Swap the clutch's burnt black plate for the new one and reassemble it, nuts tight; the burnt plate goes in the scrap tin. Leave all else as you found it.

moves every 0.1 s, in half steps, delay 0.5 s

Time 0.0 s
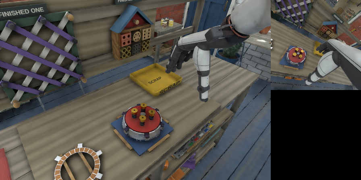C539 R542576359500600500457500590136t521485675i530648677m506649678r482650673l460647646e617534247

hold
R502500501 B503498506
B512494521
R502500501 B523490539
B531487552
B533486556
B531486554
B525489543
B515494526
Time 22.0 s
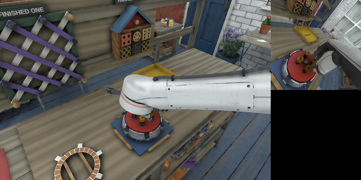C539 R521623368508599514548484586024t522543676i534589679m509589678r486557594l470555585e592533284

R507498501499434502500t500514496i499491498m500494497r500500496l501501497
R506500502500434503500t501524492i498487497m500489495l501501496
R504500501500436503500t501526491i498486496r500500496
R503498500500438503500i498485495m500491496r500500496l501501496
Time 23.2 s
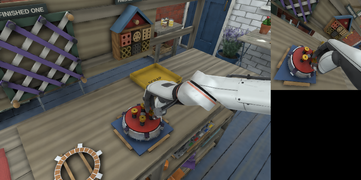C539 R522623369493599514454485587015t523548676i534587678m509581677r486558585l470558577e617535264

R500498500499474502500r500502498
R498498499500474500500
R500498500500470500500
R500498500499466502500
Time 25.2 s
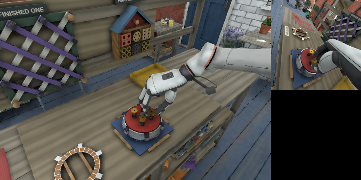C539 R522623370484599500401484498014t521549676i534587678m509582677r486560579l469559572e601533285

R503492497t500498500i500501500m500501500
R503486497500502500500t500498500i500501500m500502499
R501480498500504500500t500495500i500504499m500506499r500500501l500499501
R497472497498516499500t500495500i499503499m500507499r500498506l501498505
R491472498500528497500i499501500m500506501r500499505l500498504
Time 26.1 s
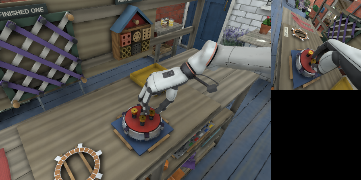C539 R522619370484599500401484501025t521544676i534592678m509588677r486559580l469559573e602532282

R484498497503542497500r500500503l501500502
R486498498500540497500l501500502
R486498501500536497500l500500502
R484500500500534497500l500499502
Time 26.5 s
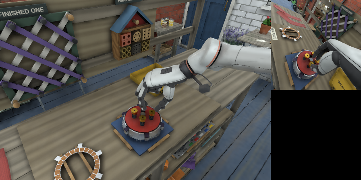C539 R519616370489599503406488532030t521541677i534592678m509592678r486557590l469556581e606533273

R486498498500534497500
R487498500500534497500
R486498501500534497500l501500500
R484500500500538497500
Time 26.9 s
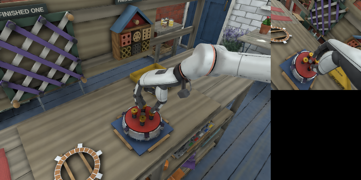C539 R516616370492600505418491556030t522541677i534592678m509592678r486557593l470556583e609533270

R483500499497542497500
R482500500497546497500
R480500502497552497500
R477502502497556497500
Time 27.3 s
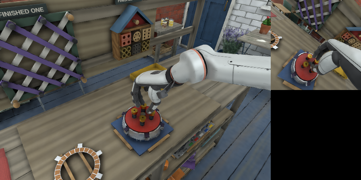C539 R513615370495600505435493576030t522541677i534592678m509592678r486557594l469555585e610533271

R479506501495556496500
R482512500494550498500
R487520500496534499500
R496526499498520499500
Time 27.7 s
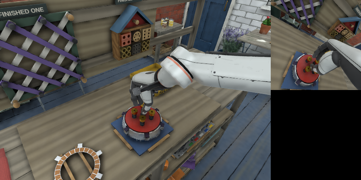C539 R508615370498600504467496594030t522541677i534592678m509592678r486557594l470555585e604532277

R501524498
R503516500498502499500
hold
R503504500
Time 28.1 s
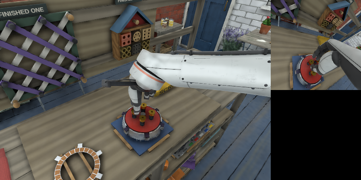C539 R504616370499600501502499600030t522541677i534592678m509592678r486557594l470555585e595533283

Rm500501500
hold
hold
Rt500506500i500495500m500496501
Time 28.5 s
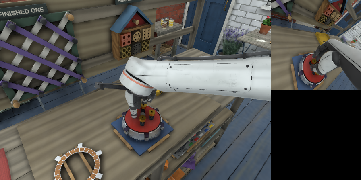C539 R503621370500600500511500599029t522541677i534592678m509592678r486557594l470555585e591533285

R503500500
Rt500506500i500495500m500495500
R503500500500498500500t500502500i500499500m500494500
R503500500500486500500t500500499m500494500
R503500500500468500500t500503499i500498499m500499499
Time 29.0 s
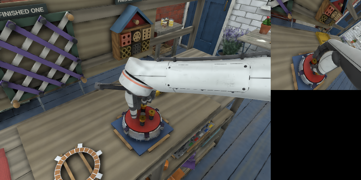C539 R503622370500600500511500599029t522541677i534592678m509592677r486557594l470555585e591533285

R504500501499450502500t501513496i499493498m500496497r500500498l500500498
R503498500499438502500t502523494i498489497m499493496r500500496l501500496
R503496500500438503500t502528490i497485495m499489495r500500496
R503496500500442503500i497484495r500500496l501501496
